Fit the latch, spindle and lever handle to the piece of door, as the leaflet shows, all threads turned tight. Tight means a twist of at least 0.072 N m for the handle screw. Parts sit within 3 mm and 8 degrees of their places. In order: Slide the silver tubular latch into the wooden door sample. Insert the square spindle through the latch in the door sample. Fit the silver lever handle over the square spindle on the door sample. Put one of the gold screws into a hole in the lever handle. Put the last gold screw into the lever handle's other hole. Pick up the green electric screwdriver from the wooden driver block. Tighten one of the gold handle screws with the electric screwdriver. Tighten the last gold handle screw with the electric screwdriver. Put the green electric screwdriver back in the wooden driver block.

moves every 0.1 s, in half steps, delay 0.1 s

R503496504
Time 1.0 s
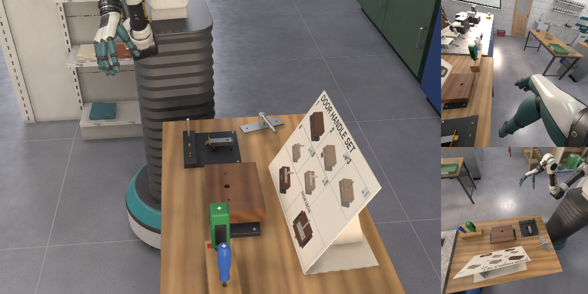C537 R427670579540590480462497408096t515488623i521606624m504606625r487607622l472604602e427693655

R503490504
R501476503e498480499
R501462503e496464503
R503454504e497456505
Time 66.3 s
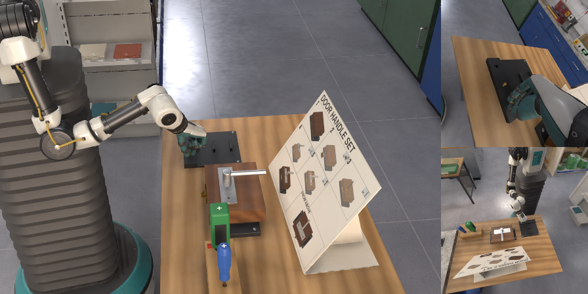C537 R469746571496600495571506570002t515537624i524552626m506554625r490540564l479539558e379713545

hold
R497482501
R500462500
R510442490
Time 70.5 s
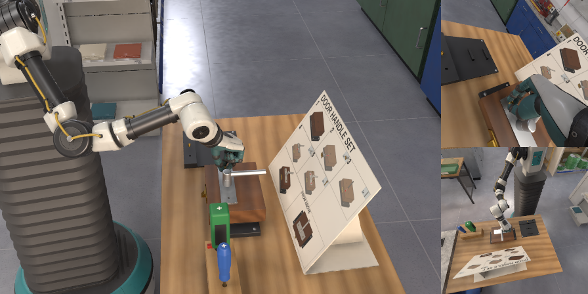C537 R496729532497600498577503564001t515537624i524552626m506554625r490540563l479539558e401692518

R499504502
R497504501
R497500501
hold
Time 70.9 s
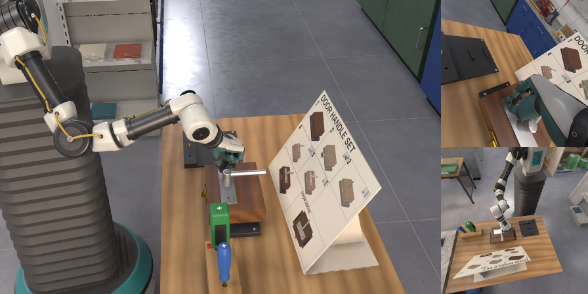C537 R496730532498600498577503564001t515537624i524552626m506554625r490540563l479539558e401692518

hold
hold
Rt500501500m500499500
Rt500499500i500501500m500501500
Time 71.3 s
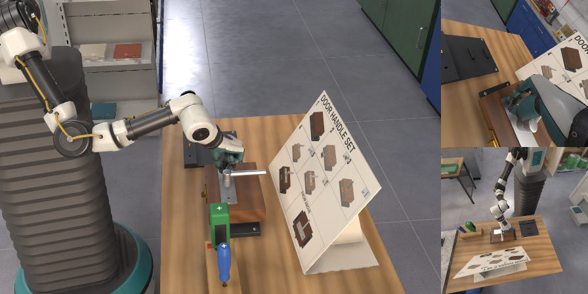C537 R496730532498600498577503564001t515537624i524552626m506555625r490540563l479539558e401692518

Rt500497500i500504500m500503500
Rt500495500i500506500m500506500
Rt500494500i500509500m500507500r500500501l500500501
Rt500497500m500504500r500500502
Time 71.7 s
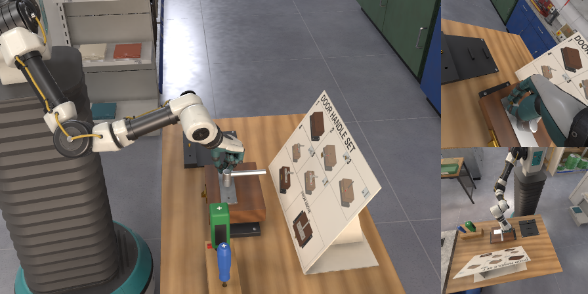C537 R496730532498600498577503564012t515532625i524558625m506560625r490540563l479539558e401692518

hold
R499494502l500500501
R498478504r500500501
R494462506
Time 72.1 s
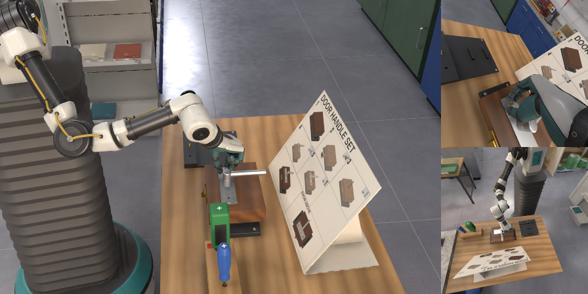C537 R496728532498600498577503564016t515531624i524562625m506562625r490540565l478539559e401692518

R483458527499498502500
R469470553
R458492577499496502500
R453512586497496501500
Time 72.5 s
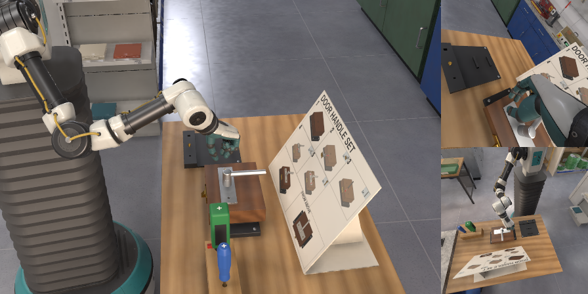C537 R490723542497600497576504565016t515531624i524562625m506562625r490540566l478539559e399695519

R450520591499496502500
R448520592499496502500
R448520590499494502500
R450520591
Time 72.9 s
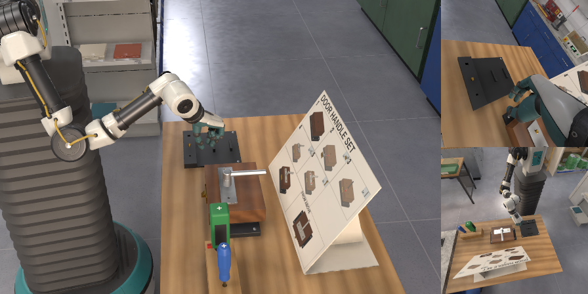C537 R480728561496600496574506567016t515531624i524562625m506562625r490540566l478539559e392706534

R451520590499496502500
R451522590499494502500
R459530576
R467540561499498502500
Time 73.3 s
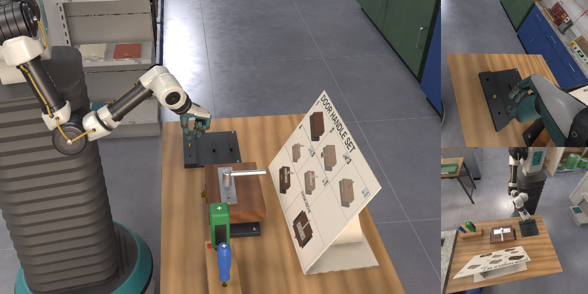C537 R470734579495600496572506569016t515531624i524562625m506562625r490540566l478539559e384713556

R479544534
R493536512
R499520502
hold
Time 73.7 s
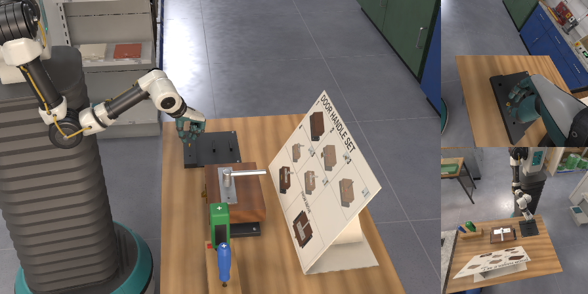C537 R467742584495600495571507570016t515531624i524562625m506562625r490540566l478539559e379715562

hold
hold
R499504502498498499500
R499514502
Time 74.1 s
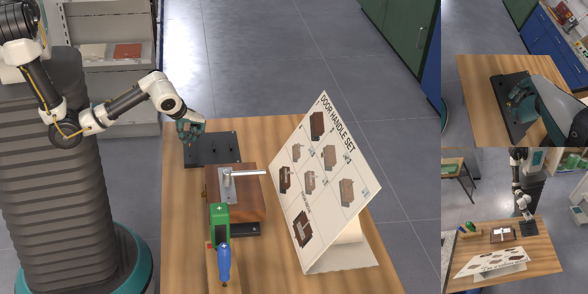C537 R467742584495600495571507570016t515531624i524562625m506562625r490540566l478539559e379715562

R499518502
R500516500
R500508500
hold
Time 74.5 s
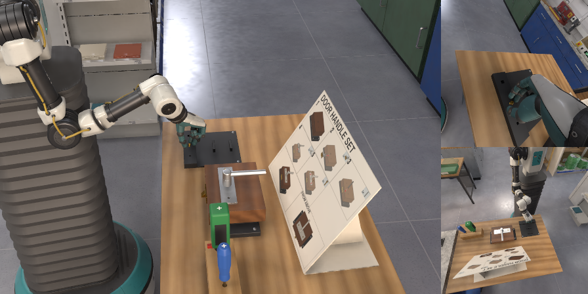C537 R467745584495600495571507570015t515531624i524562625m506562625r490540566l478539559e378715562

Ri499500500
hold
Rt500505500i500495500m500495500
hold
Rt500505500i500495500m500495500
Rt500505500i500495500m500495500
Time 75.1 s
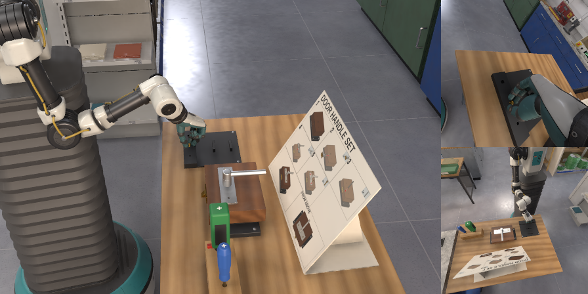C537 R468746583495600495571507570007t515535625i524558625m506557625r490540566l478539559e378715562

Rt500505500i500495500m500495500
Rt500505500i500494500m500495500
Rt500503499i499499499m500500499
Ri499500499r500500499l501500499
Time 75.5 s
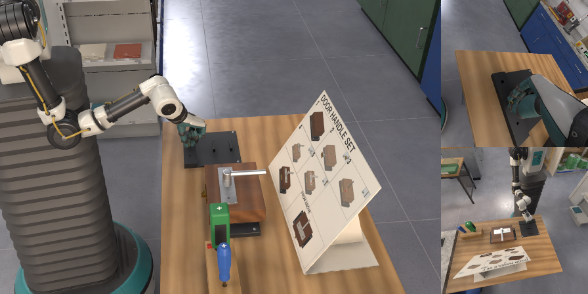C537 R468745583495600495571507570001t515538625i524554626m507553626r490540566l478539559e378715562

Rr500500498
Rm500499500l501500498
hold
hold
R499480502
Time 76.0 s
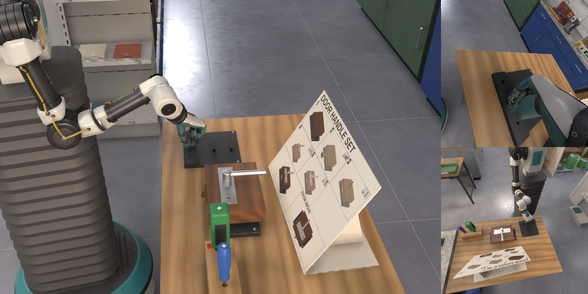C537 R467746583495600495571507570001t515538625i524555625m507555625r490540564l479539557e378715562

R500460500
R507442488
R512438470
R521446441501502498500
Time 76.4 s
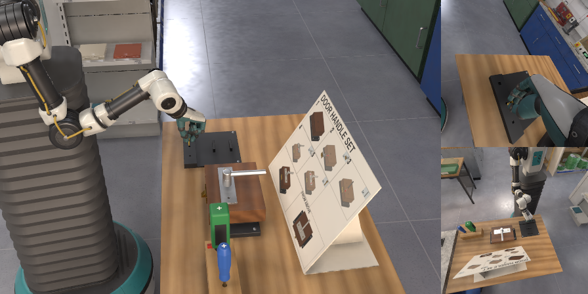C537 R468739582495600495571507570002t515538625i524555625m507555626r490540564l479539557e381714560

R531458419
R535462407502504501500
R536462405502504501500
R536462405501504498500
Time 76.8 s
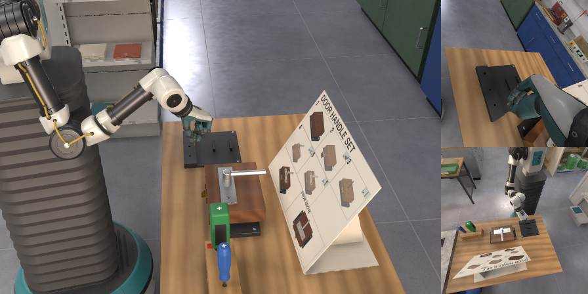C537 R475728564495600495572507569002t515538625i524555625m507555626r490540564l479539557e390706532

R534464409
R535462407501504498500
R535462407
R536464405501504498500
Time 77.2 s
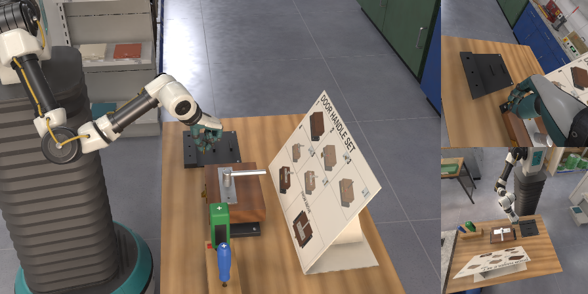C537 R483721543496600496574505567002t515538625i524555625m507555626r490540564l479539557e394691511

R536464405
R535464407501504498500
R535466407
R534480409500504500500
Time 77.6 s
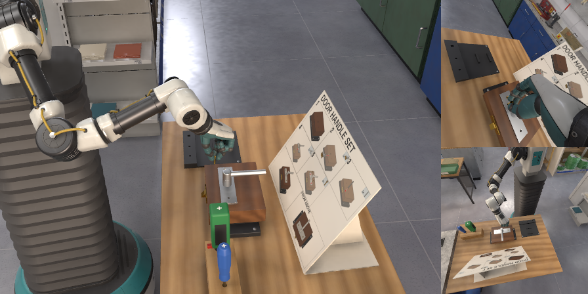C537 R491714523497600497576504565001t515538625i524555625m507555626r490540564l479539557e398679503

R533498415
R523530437499502497500
R514556462
R505558482
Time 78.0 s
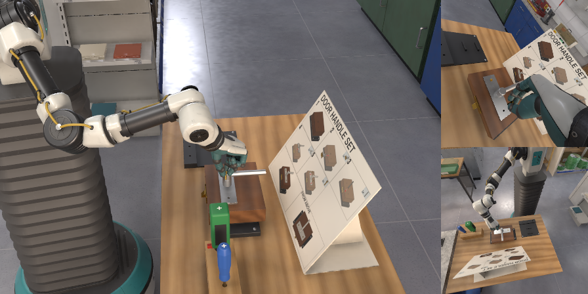C537 R497717506497600498577503564002t515538625i524555625m507555626r490540564l479539557e404678505

R499542497
R496520503
R496504503
hold
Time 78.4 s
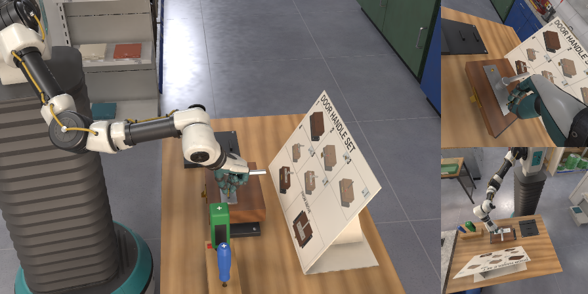C537 R498725505498600498577503564002t515538625i524555625m507555626r490540564l479539557e404680507

hold
R499498502
R501502503
R501504503
R499506502
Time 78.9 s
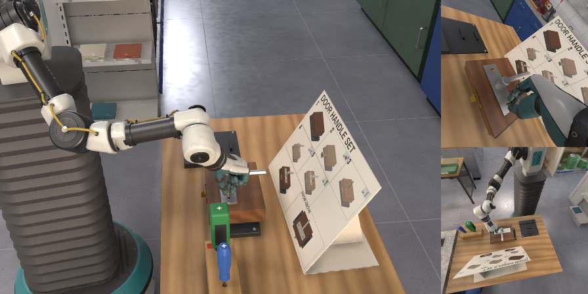C537 R498726505498600497577503564002t515538625i524555625m507555626r490540564l479539557e405680508

hold
hold
hold
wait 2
R497498501
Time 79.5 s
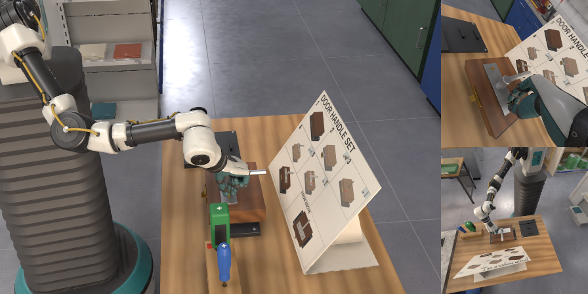C537 R498727505498600497577503564002t515538625i524555625m507555626r490540564l479539557e405680508

R497504501
R498506504
R498502504
hold
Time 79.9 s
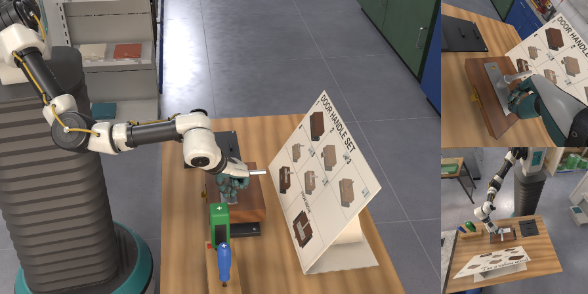C537 R498729505498600498577503564001t515538625i524555625m507555626r490540564l479539557e405681509

hold
hold
hold
R496496500
hold
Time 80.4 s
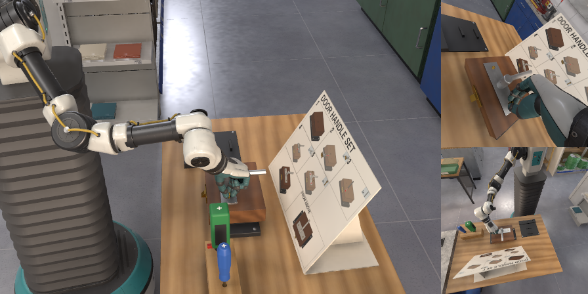C537 R498729505498600497577503564002t515538625i524555625m507555626r490540564l479539557e405681509

hold
hold
R498500504
R498504504
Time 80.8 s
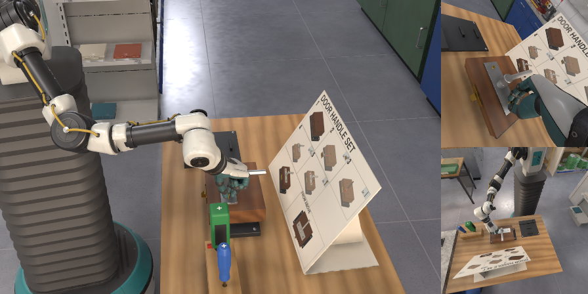C537 R498729505498600497577503564001t515538625i524555625m507555626r490540564l479539557e405681509

hold
hold
hold
Rt501502499
Rt500501500m500499500
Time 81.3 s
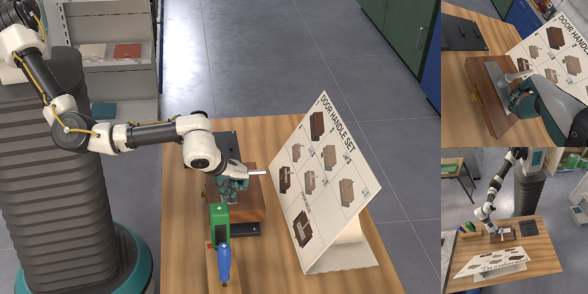C537 R498730505498600498577503564002t515538625i524555625m507555626r490540564l479539557e405681509

Rt500499500i500501500m500501500
Rt500497500i500504500m500503500
Rt500495500i500506500m500506500
Rt500494500i500506500m500507500r500500501l500500501
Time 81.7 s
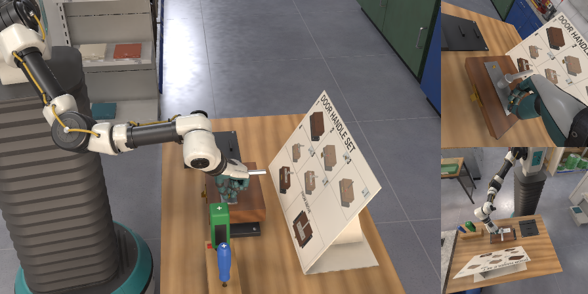C537 R498730505498600497577503564004t515536625i524556625m507556626r490540564l479539557e405681509

Rt500496500m500505500r500500502l500500502
Rt500499500m500502500
R497494501
R497478501
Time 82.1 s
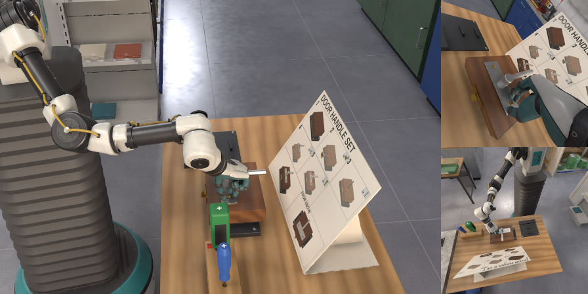C537 R498730505498600497577503564016t515531625i524562625m507562626r490540566l479539559e405681509

R496460503
R496454503
R496460503
R499474502
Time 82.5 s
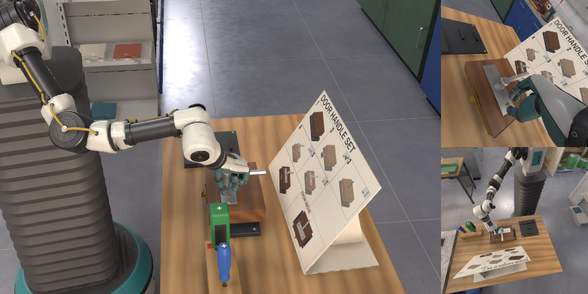C537 R498723505498600497577503564015t515532625i524562625m507562626r490540566l479539559e405679506

hold
hold
hold
hold
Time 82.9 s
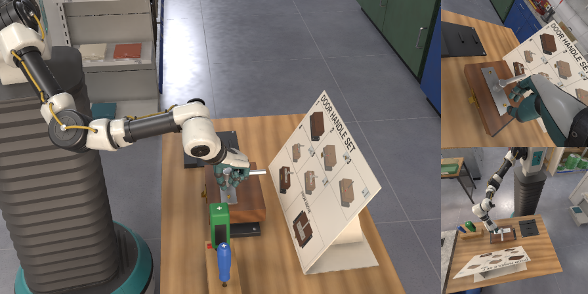C537 R498721505498600497577503564015t515532625i524562625m507562626r490540566l479539559e405678506

R496496503
R496494500500504500500t500489500i500511500m500511500
R497490494500510500500t500477500i500523500m500523500
R496482486500520500500
R495476479500528500500t500486499
R494474474500534500500
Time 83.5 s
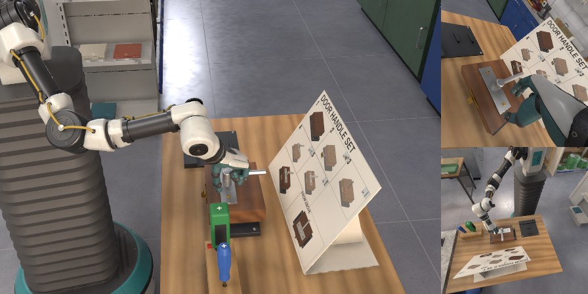C537 R498719502497600498583504555057t515512625i524583625m507583626r490540566l479539559e402677503

R494472474500538500500
R494470474498538499500t500499500i500501500
R494470474498538499500
R494472474501538498500
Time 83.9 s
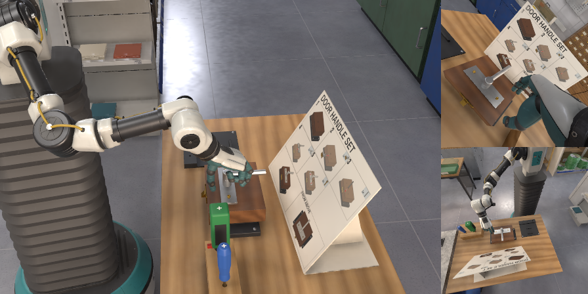C537 R497714496497600498595503531062t515508624i524585625m507585626r490540566l479539559e397674498

R495472472501538498500
R496472473498538499500
R495472472498538499500
R494474474500538500500
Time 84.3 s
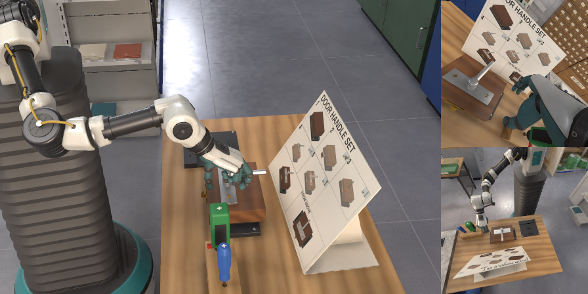C537 R497708490498600499600502502062t515508624i524585625m507585626r490540566l479539559e393670494

R494472474500538500500
R496472475500538500500
R496472475498538499500
R495472472498538499500
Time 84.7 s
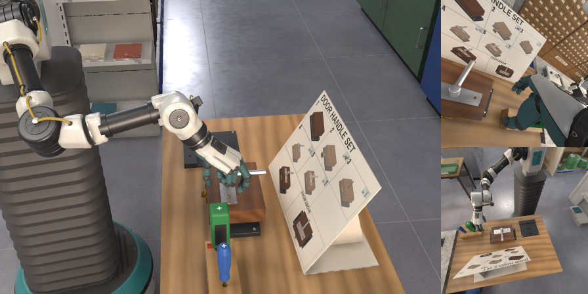C537 R496704484498600500598502478062t515508624i524585625m507585626r490540566l479539559e393669493

R494472474500538500500
R494472474500538500500
R496472475498538499500
R496472475498536499500
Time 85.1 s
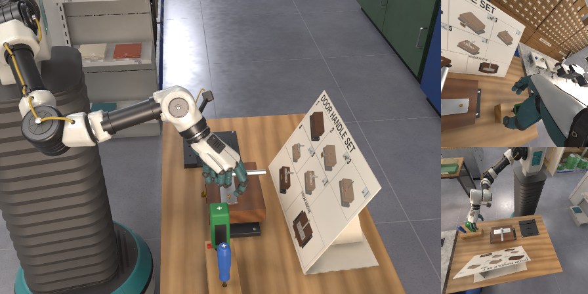C537 R495698477498600500585502448062t515508624i524585625m507585626r490540566l479539559e396670495

R495472472500538500500
R495472472500538500500
R494472474498538499500
R494472474497536501500
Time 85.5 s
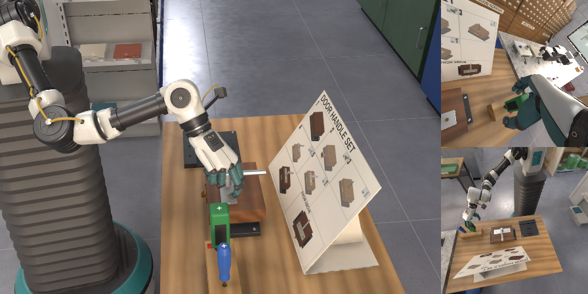C537 R494692471499600501568501426062t515508624i524585625m507585626r490540566l479539559e403671500

R494472474499538502500
R496472475498538499500
R496474475498538499500
R494478474498536499500
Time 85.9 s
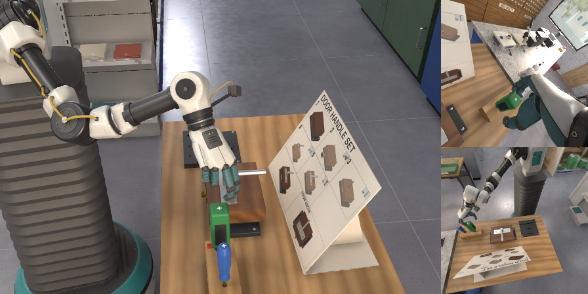C537 R494688466499600501547501412062t515508624i524585625m507585626r490540566l479539559e410671505

R494482474498536499500
R494496474498536499500
R494514478500534500500
R495528484500526500500
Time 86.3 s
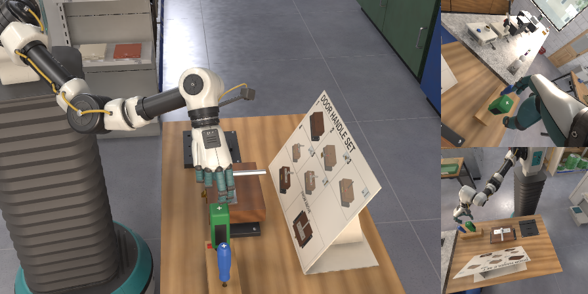C537 R493686459500600500518500402062t515508624i524585625m507585626r490540566l479539559e419668513

R496532491
R496526498498504499500
R495510502
hold
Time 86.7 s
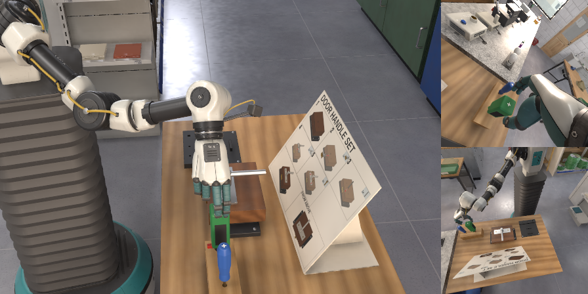C537 R493692457500600500509500400062t515508624i524585625m507585626r490540566l479539559e420669514

hold
R496496503
R496504503
R497518501
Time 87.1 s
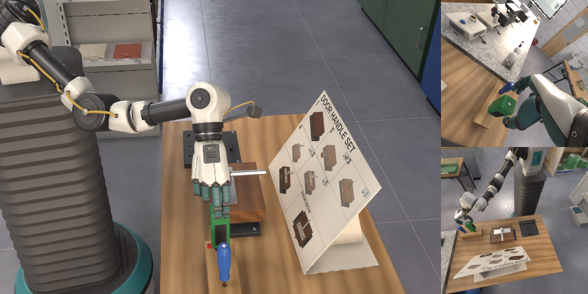C537 R493693457500600500509500400062t515508624i524585625m507585626r490540566l479539559e419669514

R497534501
R496546503499500502500
R496544503
R497534501
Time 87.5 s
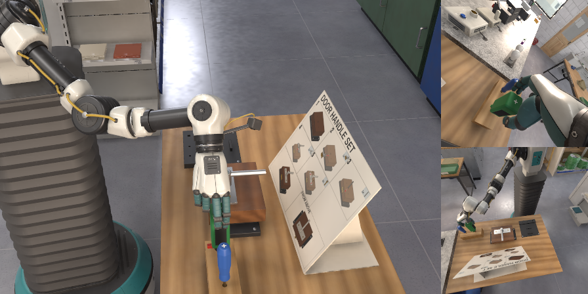C537 R493702457499600500509500400062t515508624i524585625m507585626r490540566l479539559e418672515

R495520502
R496506503
hold
hold
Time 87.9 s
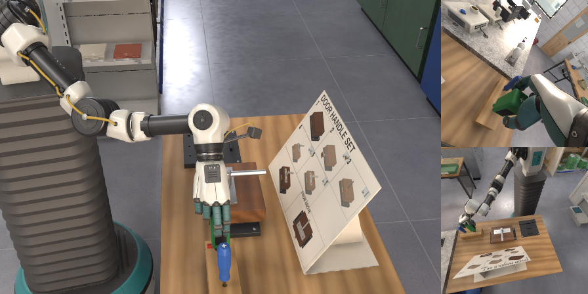C537 R493705457499600500509500400062t515508624i524585625m507585626r490540566l479539559e418673515

hold
R496496503t500506500i500495500m500495500
hold
Ri500495500m500495500
Rt500504500i500495500m500494500
Rt500504500i500495500m500494499
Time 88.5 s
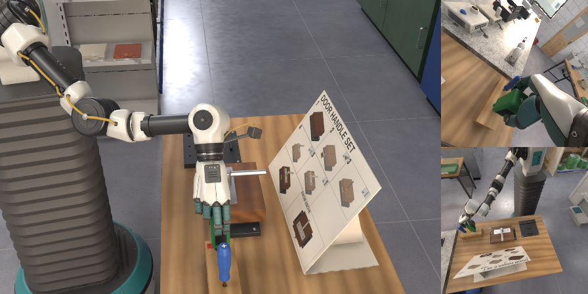C537 R493705457499600500509500400052t515513624i524581625m507580626r490540566l479539559e418673515

Rt500504500i500495500m500494499
Rt500504500i500495500m500494500
Rt500504500i500495500
Rt500504500i500495500m500501500
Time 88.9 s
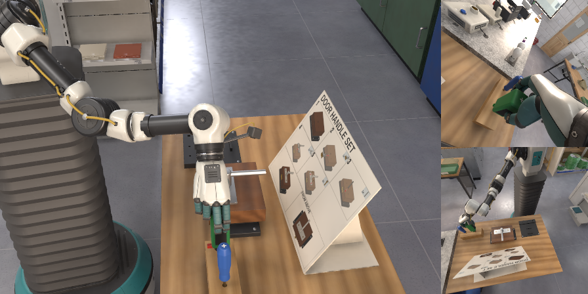C537 R493705457499600500509500400041t515518624i524574625m507573625r490540566l479539559e418673515

Rt500500499i500499500m500499500
Rt501511498i500496499m499494498r500500499l500500499
Rt501521496i499490498m499488497r500500497l500500497
Rt502529492i498486496m499485495
Rr500500497
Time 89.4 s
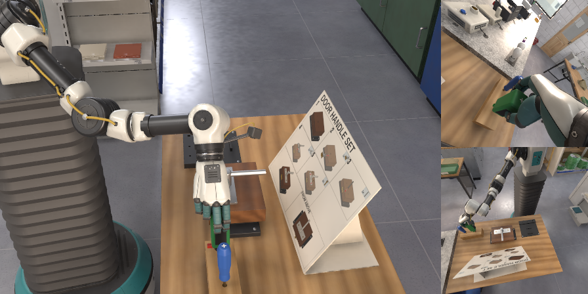C537 R493705457499600500509500400037t515520624i524572625m506572625r490540564l479539557e418673515

Rt502529492i499485496m500485495r500500497l501501498
Rl501501498
Rr500500497l501501498
Ri498486497r500500497l500500498
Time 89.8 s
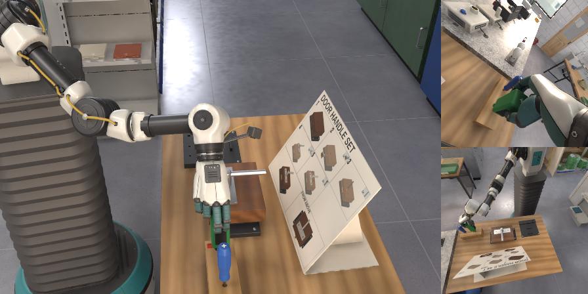C537 R493705457499600500509500400036t515520624i524571625m507571625r491540560l479540555e418673515

hold
R496484503r499501498l500500498
R496466503
R497440501
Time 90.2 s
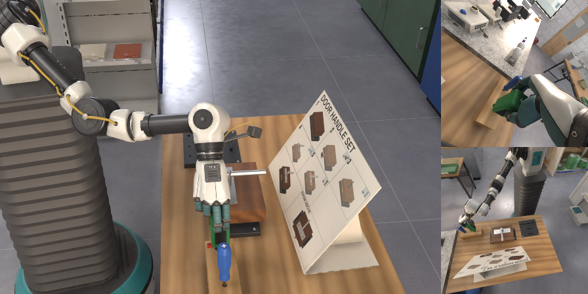C537 R493704457499600500509500400036t515520624i524571625m507571625r490540558l479540553e418673515

R496416503t503529492r500501499l500501499
R496408507500496500500
R498412512503488499500
R501434519503478499500r500501499l500501499
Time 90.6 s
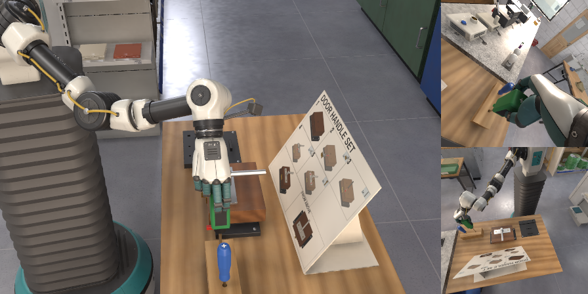C537 R493688457499600500511500401036t515520624i524571625m507571625r490541557l478541552e420668514

R504456525503468499500
R506478531503464499500
R506486531503462499500
R505488532502464501500
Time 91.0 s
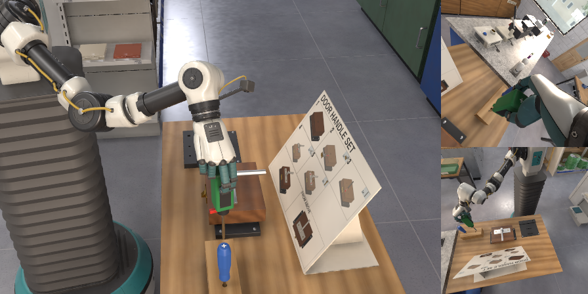C537 R495681463499600502534502406036t515520624i524571625m507571625r490542556l478542551e418667511

R505488532502464501500
R506488535503464499500
R504488534503464499500
R504488534501462498500
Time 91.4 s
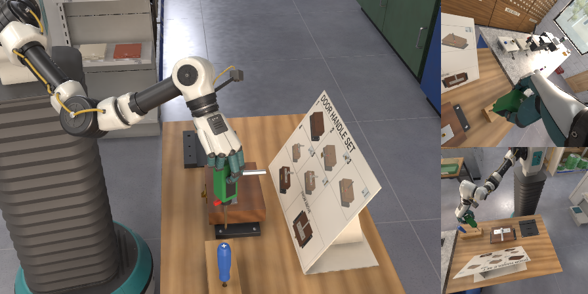C537 R497680470498600503561504421036t515520624i524571625m507571625r490542556l478542551e413668506

R504488534501462498500
R503486536501464498500
R502486538500464500500
R502488538500464500500
